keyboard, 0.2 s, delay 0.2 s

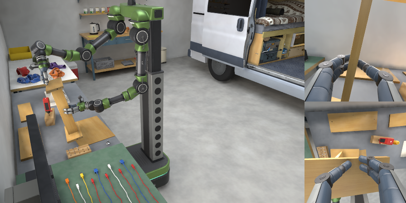R -740 601 1584, -2 100 4, -50 -5 86, 17, tips 0 -17 145, 12 17 147, -12 17 146. L -626 799 1542, -85 0 -52, -52 1 85, 8, tips 0 10 143, 12 -13 146, -12 -15 147. Base. Camera 1045, 0 43 90, 100 1 0

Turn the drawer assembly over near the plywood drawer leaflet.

L> d40 r15 w8 i2 q1 j1 x8 middle 0 1 -1
